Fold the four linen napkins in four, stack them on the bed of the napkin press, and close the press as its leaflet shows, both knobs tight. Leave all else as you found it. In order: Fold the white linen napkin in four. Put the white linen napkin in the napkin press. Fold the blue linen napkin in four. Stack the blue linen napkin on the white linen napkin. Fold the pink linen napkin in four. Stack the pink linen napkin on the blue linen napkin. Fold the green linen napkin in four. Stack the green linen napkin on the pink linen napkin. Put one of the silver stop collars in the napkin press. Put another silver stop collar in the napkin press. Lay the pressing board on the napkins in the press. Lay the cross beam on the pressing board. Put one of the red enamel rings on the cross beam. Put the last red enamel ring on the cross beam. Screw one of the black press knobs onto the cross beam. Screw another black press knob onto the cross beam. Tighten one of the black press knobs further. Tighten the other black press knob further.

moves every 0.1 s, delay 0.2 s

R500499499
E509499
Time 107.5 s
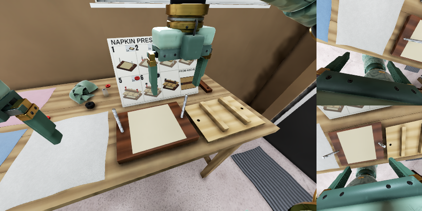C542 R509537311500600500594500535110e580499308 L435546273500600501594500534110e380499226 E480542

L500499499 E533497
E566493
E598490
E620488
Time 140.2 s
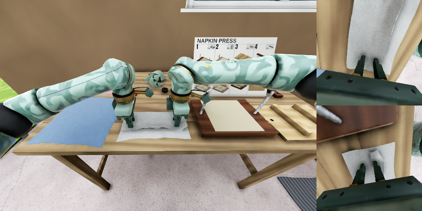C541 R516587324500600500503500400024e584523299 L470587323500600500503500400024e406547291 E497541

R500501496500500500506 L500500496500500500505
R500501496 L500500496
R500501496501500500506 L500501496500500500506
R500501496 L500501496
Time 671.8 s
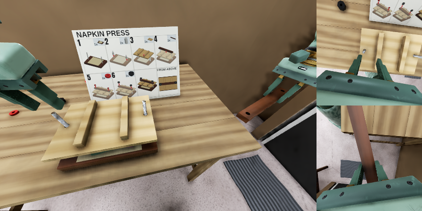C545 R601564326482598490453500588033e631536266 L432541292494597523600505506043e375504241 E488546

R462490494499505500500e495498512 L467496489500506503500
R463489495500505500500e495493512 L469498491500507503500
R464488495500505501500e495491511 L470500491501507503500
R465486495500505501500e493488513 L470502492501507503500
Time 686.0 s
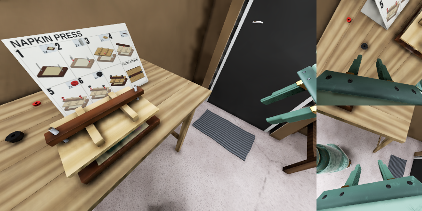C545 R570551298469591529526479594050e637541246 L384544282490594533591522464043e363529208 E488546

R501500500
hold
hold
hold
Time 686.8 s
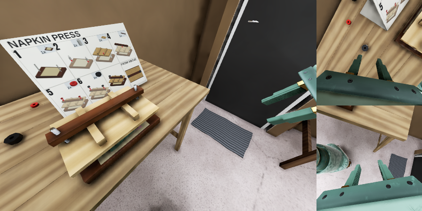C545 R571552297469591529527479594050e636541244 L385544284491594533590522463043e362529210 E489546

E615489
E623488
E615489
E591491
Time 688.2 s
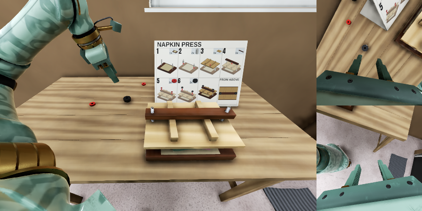C541 R597553225499591542586479547050e605543141 L456545348517594530538522410043e387531311 E534541

L503513531497491497500
L503514534497491497500
L504514534498491497500
L506515533498490497500
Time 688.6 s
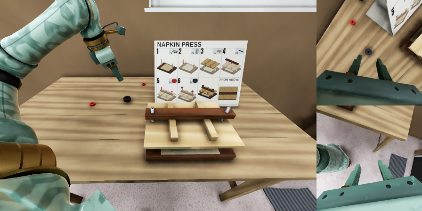C541 R597553225499591542586479547050e605543141 L457550360517595528548517414043e391530315 E534541

L507515532498490497500
L507516532498491497500
L508516531498491497500
L509516531497491497500
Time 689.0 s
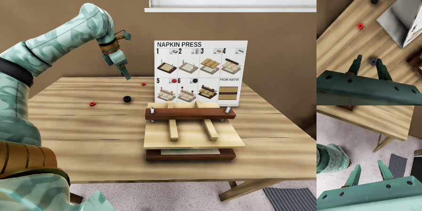C541 R597553225499591542586479547050e605543141 L460557375517595526561511421043e397530320 E534541

L510517531497492498500
L512517530498493499500
L513517529498493499500e525498513
L514518528498494499500
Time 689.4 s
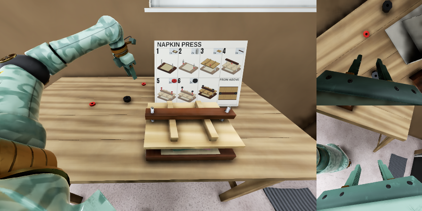C541 R597553225499591542586479547050e605543141 L464565389517596523570505429043e407531327 E534541

L515517527498494499500
L513515522498495499500
L510510516499496499500
L505504508
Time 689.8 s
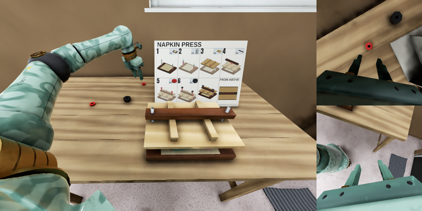C541 R597553225499591542586479547050e605543141 L470573401516597520577501436043e420531332 E534541

hold
hold
L501503501
L502507502
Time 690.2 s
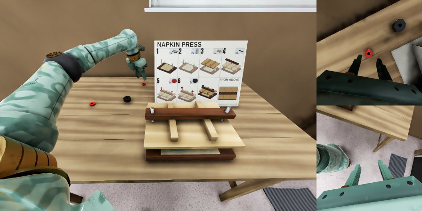C541 R597553225499591542586479547050e605543141 L472575404516597520578500438043e423531333 E534541

L502511503
L502514504501500500496
L503516504
L503515504
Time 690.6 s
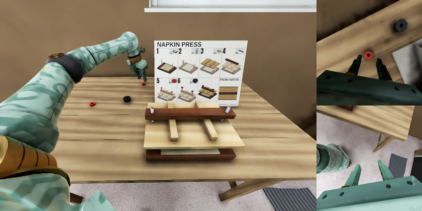C541 R597553225499591542586479547050e605543141 L473579405516597520578500438043e424534334 E534541

L503512503
L502508502
L500504501
hold
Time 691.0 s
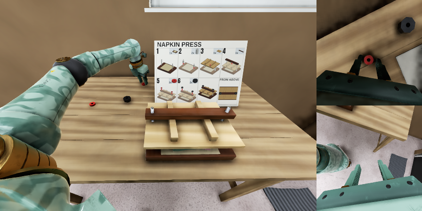C541 R597553225499591542586479547050e605543141 L474586407516597521578500438039e426536334 E534541

hold
hold
L500499500500499500461
hold
hold
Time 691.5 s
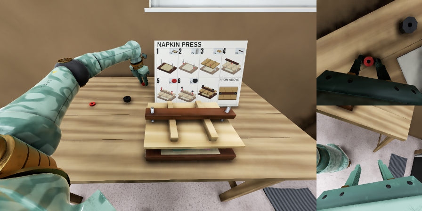C541 R597553225499591542586479547050e605543141 L474587407516597521578500438039e426536335 E534541

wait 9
L498496499
L497492497
L495487495500501499500
L493485492
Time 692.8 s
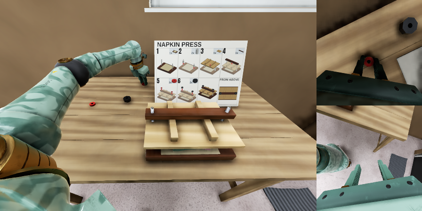C541 R597553225499591542586479547050e605543141 L474586407516597521579501438027e426536334 E534541

L489483487
L485483481
L482483474499500500500
L479484469
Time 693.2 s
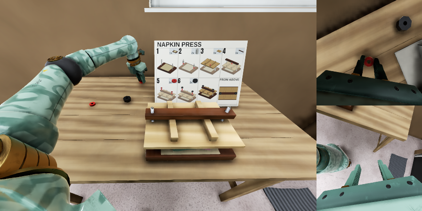C541 R597553225499591542586479547050e605543141 L470579402517596521578500438027e417533331 E534541

L480484465
L483484463
L489483463499502500500
L495483465499503500500
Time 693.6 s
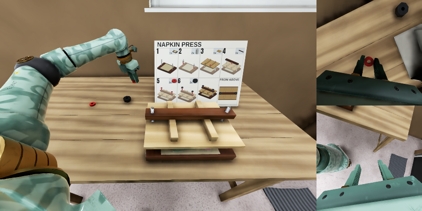C541 R597553225499591542586479547050e605543141 L462572389517596521578500438027e402533324 E534541

L501482467499505501500
L505480467499508501500
L507479467499510500500
L508479466499510500500
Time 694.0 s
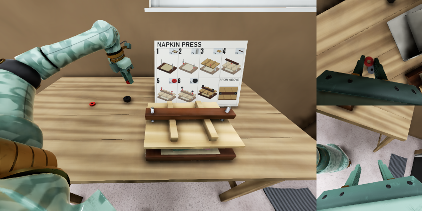C541 R597553225499591542586479547050e605543141 L461564374517596520575500433027e396532319 E534541

L509479465500510500500
L510480466500509500500e498492497
Re500497498 L511481466499509500500e500491498
L512483465499510500500e502492499
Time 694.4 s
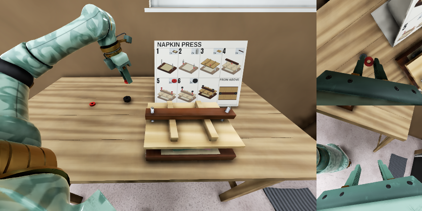C541 R597553225499591542586479547050e605542141 L464555359520596518564501423027e394530317 E534541

L513488466499510500500
L513491466499510500500
L513494467499510500500
L515497468499510500500
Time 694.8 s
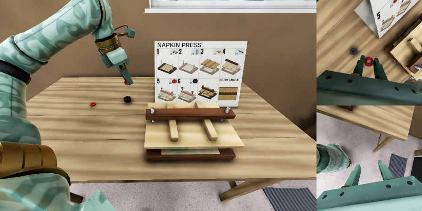C541 R597554225499591542586479547050e605543141 L470549344522596514552501415027e394527318 E534541

L518499468500511500500
L520499469500511500500
L522499470499511500500
L524500470499511499500
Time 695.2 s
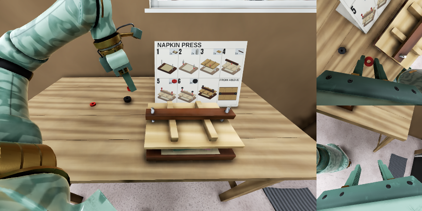C541 R597554225499591542586479547050e605543141 L477549330524597511538501408027e398524320 E534541

L525500470499511499500e521487509
L525500472500510500500e523484509
L522500477500508500500
L516499483500506499500
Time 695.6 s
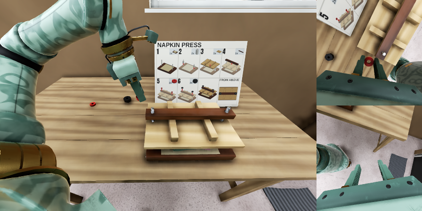C541 R597553225499591542586479547050e605542141 L488548316525597506522500403027e408518324 E534541

L508499492
L502500498499501500500
hold
hold
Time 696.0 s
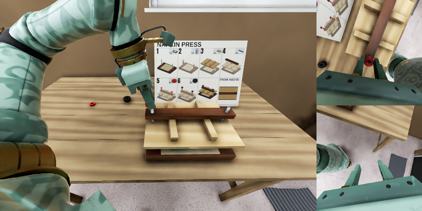C541 R597553225499591542586479547050e605542141 L494548311526596505515501401027e412516326 E534541

L500500500
L501501500
L502502499501500500500
L502502499
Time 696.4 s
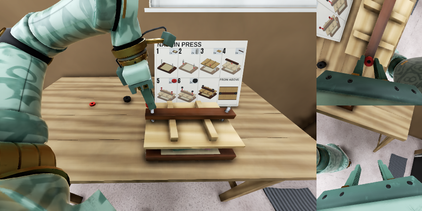C541 R597553225499591542586479547050e605542141 L494549311526597504515500401027e413516326 E534541

L502502500
L502502500
hold
hold
